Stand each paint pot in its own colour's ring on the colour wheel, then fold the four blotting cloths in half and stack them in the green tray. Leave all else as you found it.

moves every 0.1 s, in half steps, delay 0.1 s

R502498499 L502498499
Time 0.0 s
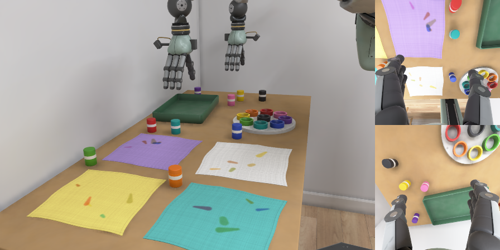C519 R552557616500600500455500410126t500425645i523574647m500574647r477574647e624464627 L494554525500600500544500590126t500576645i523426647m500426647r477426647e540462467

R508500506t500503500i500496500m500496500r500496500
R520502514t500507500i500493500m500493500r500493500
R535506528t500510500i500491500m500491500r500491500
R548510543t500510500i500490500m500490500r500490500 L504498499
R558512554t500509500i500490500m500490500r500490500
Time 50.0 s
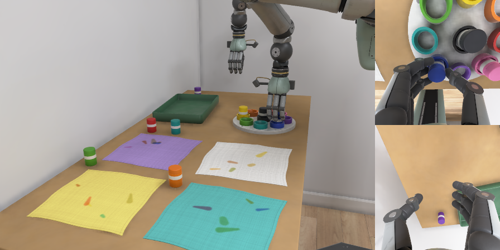C519 R560569659500600500456500410061t500460645i523539647m500538647r477538647e628477635 L581595547500600500544500590031t500524645i523484646m500475647r477484645e543483497

hold
hold
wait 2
Lt500495499m500507498
Lt500499500m500501500
Lt500501500i500499500m500499500r500499500
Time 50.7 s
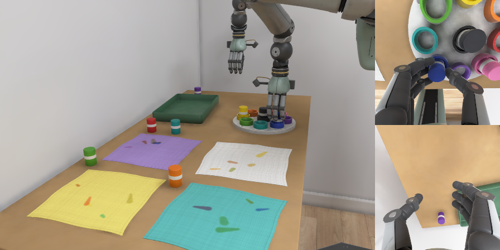C519 R560569659500600500456500410061t500460645i523539647m500538647r477538647e628477635 L581595547500600500544500590032t500524645i523485645m500475647r477485645e543483497

hold
Lt500501500i500498500m500499500r500498500
Lt500501500i500498500r500498500
Lt500505499i500495500m500496499r500495500
Lt500508500i500488501m500494500r500488501
Lt500509499i500485501m500492499r500486501
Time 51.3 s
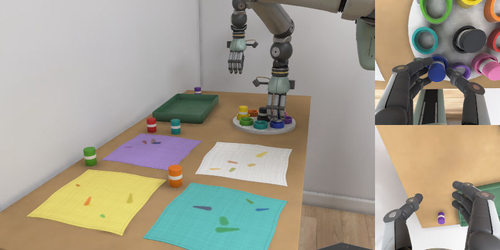C519 R560569659500600500456500410061t500460645i523539647m500538647r477538647e628477635 L581595547500600500544500590041t500529645i523479646m500470647r477479645e543483497

Lt500506500m500495500r500489501
Lt500503500m500499500r500493501
Li500497500m500501500
hold
hold
L501490497t500503500i500497500m500498500r500497500
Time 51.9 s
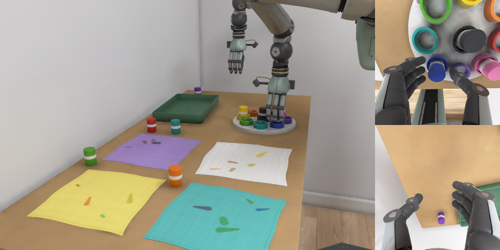C519 R560569659500600500456500410061t500460645i523539647m500538647r477538647e628477635 L581595547500600500544500590050t500534645i523468646m500467647r477467647e543483497

L501478497t500506500i500493500m500494500r500494500
L499464496i500494500r500494500
L498454494
L489446485500498500500
L478446472500494500500
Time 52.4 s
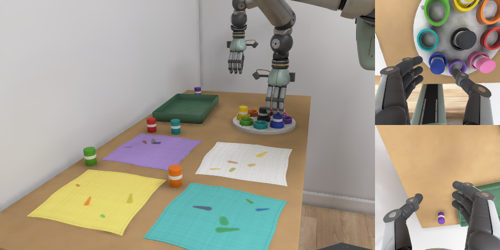C519 R560569659500600500456500410061t500460645i523539647m500538647r477538647e628477635 L580585546500600500544500590061t500540645i523462646m500461647r477462647e543476493

L459460453500488500500
L443478437500484500500
L433492428500482500500
L430496424500480500500e478496404
L431498422500480500500e484496404
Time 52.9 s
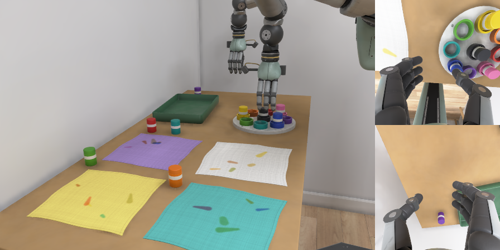C519 R559569659500600500456500410061t500460645i523539647m500538647r477538647e628478635 L564579530500600500530500595061t500540645i523461646m500461647r477461647e537472471

L432498424500482500500
L432498424500482500500
L430498424500480500500
L429498423498480501500
L429498423498480501500e510504418
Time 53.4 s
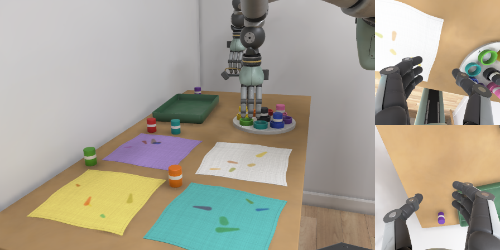C519 R559569659500600500456500410061t500460645i523539647m500538647r477538647e628477635 L545579510500600500512500599061t500540645i523461646m500461647r477461647e536474444

L432498424500480500500e515506425
L430498424500480500500e517508425
L431498426500482500500
L431498426499482503500
L432496424499480503500
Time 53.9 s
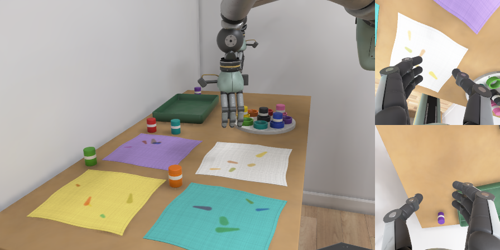C519 R559569659500600500456500410061t500460645i523539647m500538647r477538647e628478635 L526579490500600500494500600061t500540645i523461646m500461647r477461647e541476424

L430496424500480500500
L432498424500480500500e516508465
L430498424498480501500
L431498426498482501500
L433498428499482503500
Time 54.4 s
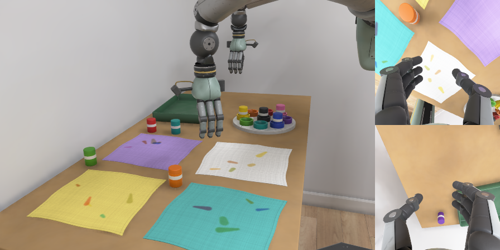C519 R559569659500600501456500410061t500460645i523539647m500538647r477538647e628478635 L506578470501600500476500597061t500540645i523461646m500461647r477461647e545479413

L436498429501480502500
L436498431500482500500
L443502437498484501500
L451508449499486503500e492516507
L466520463
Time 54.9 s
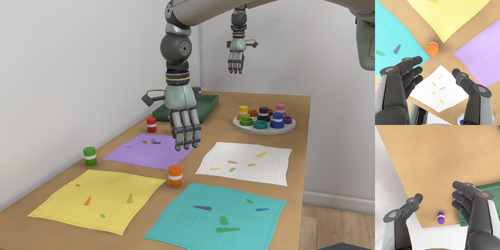C519 R559569659500600501456500410061t500460645i523539647m500538647r477538647e628478635 L489579452500600500461500592061t500540645i523461646m500461647r477461647e546482411

L481530475
L492528488
L499522498500498500500
L503512501
Le494512506
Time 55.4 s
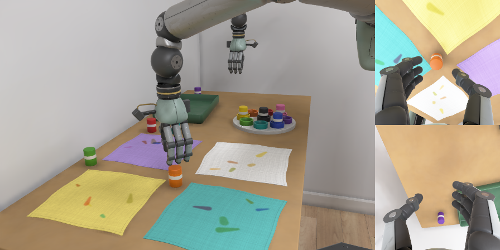C519 R559569659500600501456500410061t500460645i523539647m500538647r477538647e628477635 L486586449500600500459500591061t500540645i523461646m500461647r477461647e544486412

hold
hold
L504506501
L506516500
L506526500
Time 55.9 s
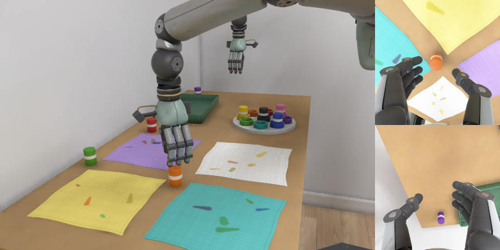C519 R559569659500600501456500410061t500460645i523539647m500538647r477538647e628477635 L487588449500600500459500591061t500540645i523461646m500461647r477461647e544487411

L506532500e494524506
L504534501e494526506
L504532499
L503526501
L503522501
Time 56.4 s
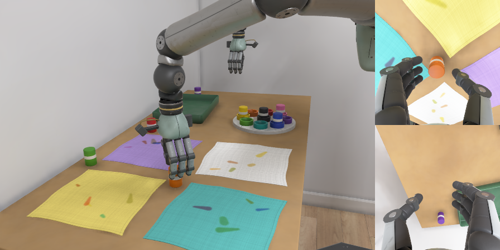C519 R559569659500600501456500410061t500460645i523539647m500538647r477538647e628478635 L487597449500600500459500591061t500540645i523461646m500461647r477461647e543492412

hold
L502502499
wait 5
L504496501
hold
L503498501
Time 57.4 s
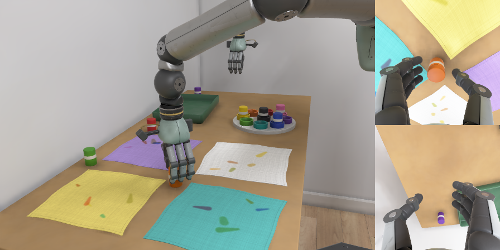C519 R559569659500600501456500410061t500460645i523539647m500538647r477538647e628478635 L487599449500600500459500591061t500540645i523461646m500461647r477461647e543493412

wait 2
Lt500496500i500503500m500504500r500504500
Lt500493500i500507500m500507500r500507500
Lt500490500i500510500m500510500r500510500
Lt500488500i500511500m500511500r500511500
Lt500488500i500512500m500512500r500512500
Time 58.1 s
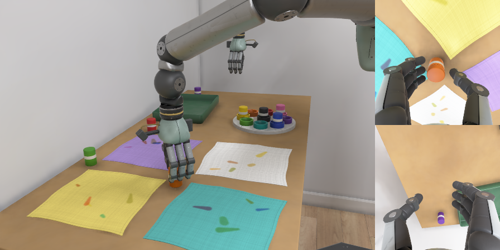C519 R559569659500600501456500410061t500460645i523539647m500538647r477538647e628478635 L487599449500600500459500591044t500531645i523470647m500470647r477471647e543493412

Lt500498500i500501500m500502500r500501500
Lt500496499i500501500m500502499r500501499
Lt500490497i500504499m500506498r500505498
Lt500486496i500508498m500509498r500509498
Lr500507499
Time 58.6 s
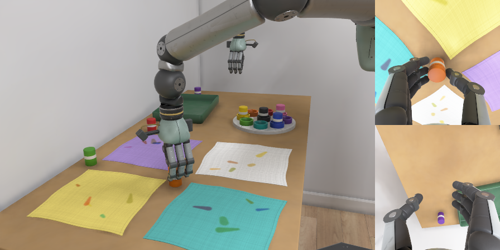C519 R559569659500600501456500410061t500460645i523539647m500538647r477538647e628478635 L487599449500600500459500591031t500523644i523478646m500474647r477479645e543493412

Li500505499m500511497
Lm500513497r500503500
Li500502500m500514497
Lt500491497
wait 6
L502490499
L502482499
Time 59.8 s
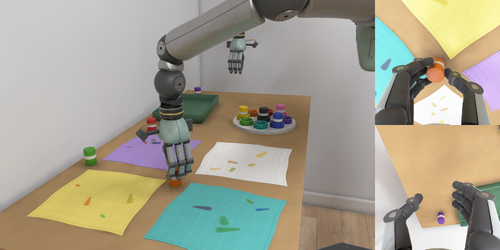C519 R559569659500600501456500410061t500460645i523539647m500538647r477538647e628478635 L487599449500600500459500591031t500522644i523483645m500473647r477484645e543493412

L503472501
L503464501i500501500m500515496r500501500
L503454501
L504450501
L506444506
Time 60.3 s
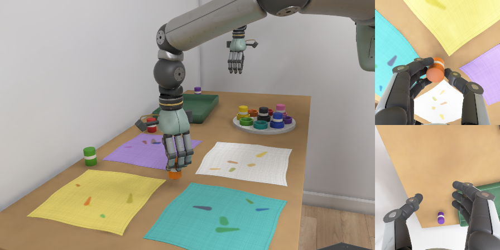C519 R559569659500600501456500410061t500460645i523539647m500538647r477538647e628478635 L487590449500600501459499591031t500522644i523484645m500473647r477485645e545489410

L509440514
L520448533
L533462554
L540478569
L545492576
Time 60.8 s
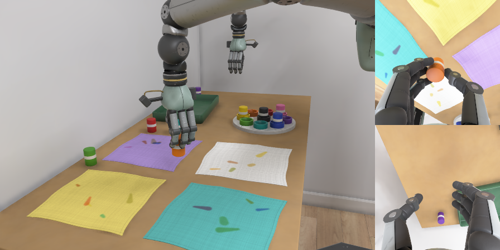C519 R559569659500600501456500410061t500460645i523539647m500538647r477538647e628478635 L492577458500600501459499591031t500522644i523484645m500473647r477485645e545485411

L545498578e481490536
L546498579e480486541
L545498578
L547498577
L546498579
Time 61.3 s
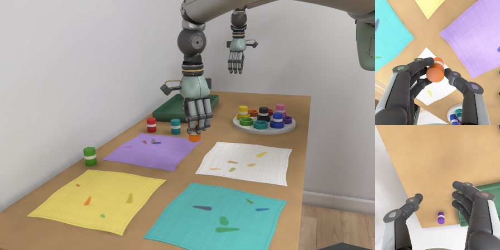C519 R559569659500600501456500410061t500460645i523539647m500538647r477538647e628478635 L504577479500600500459500591031t500522644i523484645m500473647r477485645e540483420

L546498579e480480560
L545498578e482474565
L545496576
L545498576
L545498576
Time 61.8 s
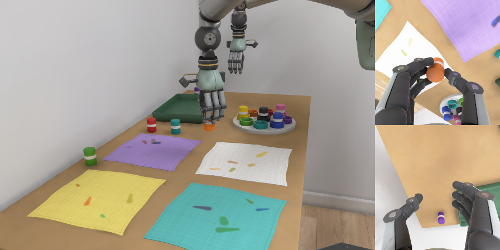C519 R559569659500600501456500410061t500460645i523539647m500538647r477538647e628477635 L516577500500600500459500591031t500522644i523484645m500473647r477485645e536479436

L545498576
L545498578
L545498578t500491498m500516495e493496574
L545498576
L545498578
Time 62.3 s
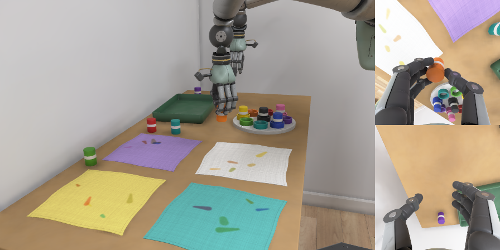C519 R559569659500600501456500410061t500460645i523539647m500538647r477538647e628477635 L528577521500600500459500591031t500522644i523484645m500474647r477485645e533479455

L545498578e506488580
L545498576e514478584
L544496574
L545498576
L545498576
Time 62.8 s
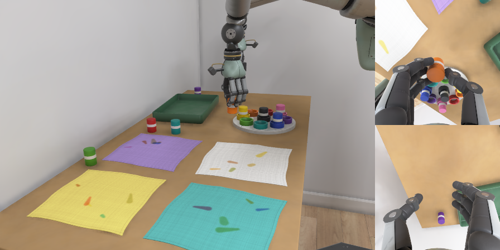C519 R560569659500600501456500410061t500460645i523539647m500538647r477538647e628477635 L539577543500600500459500591031t500522645i523484645m500474647r477485645e537477476

L543498576
L544498574
L545498576
L544498574503500501500
L543498572
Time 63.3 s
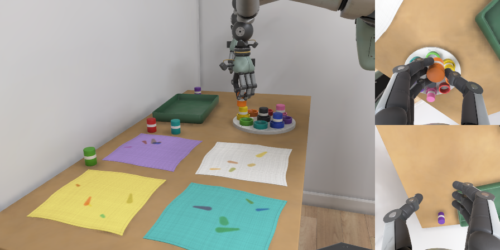C519 R559569659500600500456500410061t500460645i523539647m500538647r477538647e628477635 L551577564501600500459500591031t500522645i523484645m500474647r477485645e544479497

L540500567
L535502560
L532508552
L526518540
L518528528
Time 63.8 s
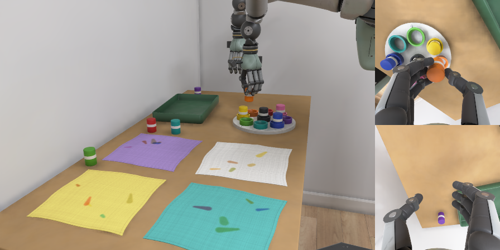C519 R560569659500600500456500410061t500460645i523539647m500538647r477538647e628477635 L561579581500600500459500591031t500522645i523484645m500474647r477485645e554483512

L509534514
L504532505
L502526499
L503518497
L501508496e507500508
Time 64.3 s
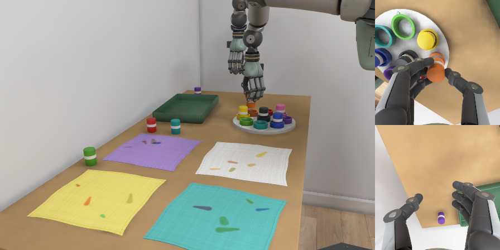C519 R559569659500600500456500410061t500460645i523539647m500538647r477538647e628477635 L563587585500600500459500591031t500522645i523484645m500474647r477485645e555488515

Le509496508
hold
L503498497500500500500
hold
L503500497
L505504496
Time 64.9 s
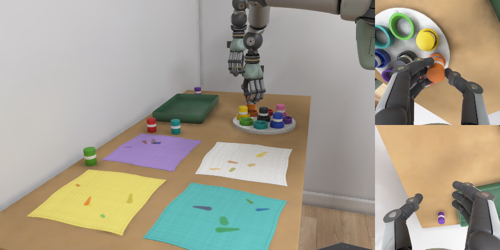C519 R559569659500600500456500410061t500460645i523539647m500538647r477538647e628477635 L563588585500600500459500591031t500522645i523484645m500474647r477485645e556487516

L508508497
L506510498
L503510497
L503508497
L503508497
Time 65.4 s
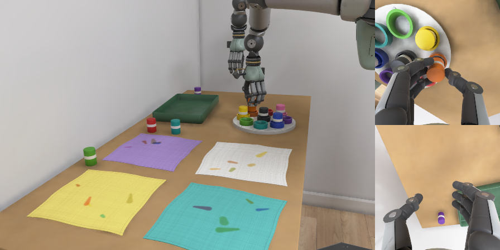C519 R560569659500600500456500410061t500460645i523539647m500538647r477538647e628477635 L564591585500600500459500591031t500522645i523484645m500474647r477485645e556489516

L501510497
L501510497
L501508497
L501508496
L501510496
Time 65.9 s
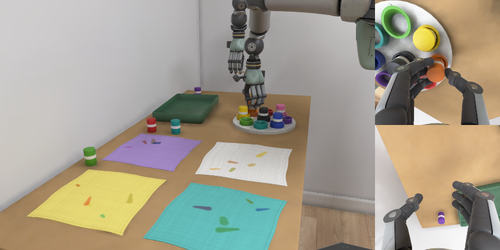C519 R559569659500600500456500410061t500460645i523539647m500538647r477538647e628477635 L564594585500600500459500591031t500522645i523484645m500474647r477485645e556491517

L501510496
L501510497
L501498497
hold
hold
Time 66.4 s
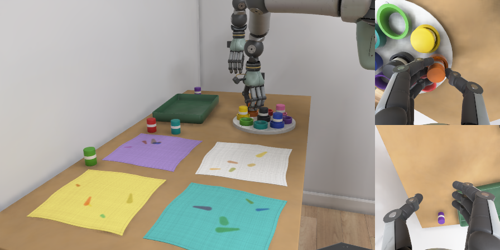C519 R560569659500600500456500410061t500460645i523539647m500538647r477538647e628477635 L564595585500600500459500591031t500522645i523484645m500474647r477485645e556492517

hold
hold
hold
Lt500493498m500511497
Lt500498500m500503500
Lt500501500m500499500
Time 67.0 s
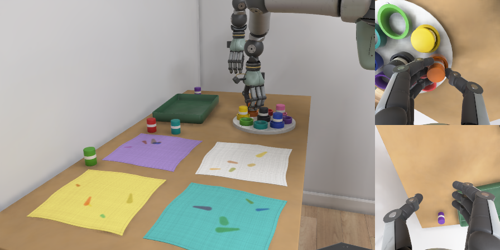C519 R559569659500600500456500410061t500460645i523539647m500538647r477538647e628477635 L564595585500600500459500591031t500523645i523484645m500474647r477485645e556492517

Li500499500r500499500
Lt500501500i500498500m500499500r500498500
hold
Lt500503500i500496500m500497500r500496500
Lt500508500i500490501m500493500r500489501
Lt500511499i500487501m500491499r500485501
Lt500508499i500489501m500494499
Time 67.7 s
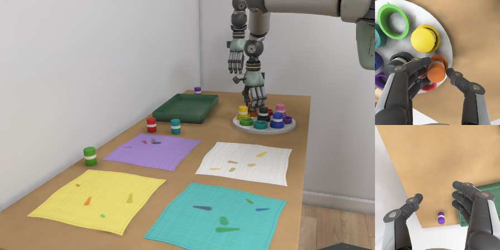C519 R559569659500600500456500410061t500460645i523539647m500538647r477538647e628477635 L564595585500600500459500591046t500530645i523475646m500467647r477475646e556492517

Lt500504500i500493501m500498500r500492501
Li500496501m500501500
Lm500502500
Lm500503500
Lm500502500
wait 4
L500498494
hold
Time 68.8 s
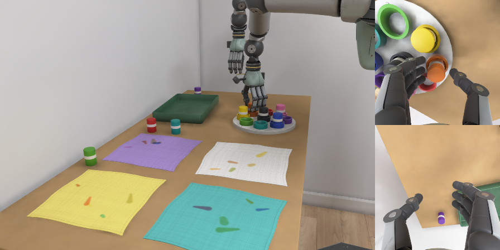C519 R559569659500600500456500410061t500460645i523539647m500538647r477538647e628477635 L564595585500600500459500591050t500534645i523468647m500467646r477467647e556492517

hold
L501496497
L501486497t500504500i500496500m500497500r500496500
L501474496t500506500i500493500m500494500r500494500
L499456496i500494500
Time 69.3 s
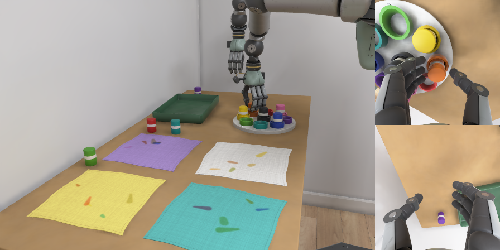C519 R559569659500600500456500410061t500460645i523539647m500538647r477538647e628477635 L564594585500600500459500591053t500536645i523466647m500465646r477466647e556490516

L496442493500502500500
L476438485500508500500
L451444474500516500500r500499500
L429464465500520500500
L416484457500522500500
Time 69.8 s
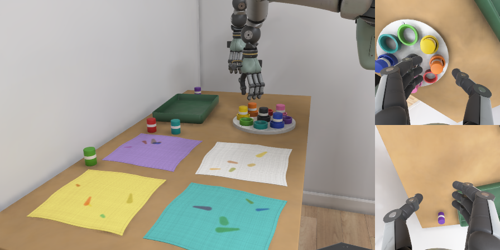C519 R560569659500600500456500410061t500460645i523539647m500538647r477538647e628477635 L556580581500600501467499594061t500540645i523461647m500461646r477462647e552480510

L411494454500524500500
L413498455498522501500
L413498455498522501500
L413496455500522500500
L411496454500522500500
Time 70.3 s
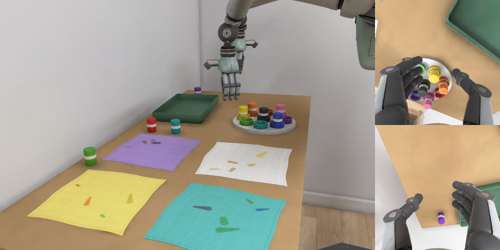C519 R559569659500600500456500410061t500460645i523539647m500538647r477538647e628477635 L532579570500600500488500599061t500540645i523461647m500461646r477461647e546478500

L411498454500522500500
L411498456500524500500
L411496456501524502500
L411496454501522502500e490528495
L413496454500522500500e492538501
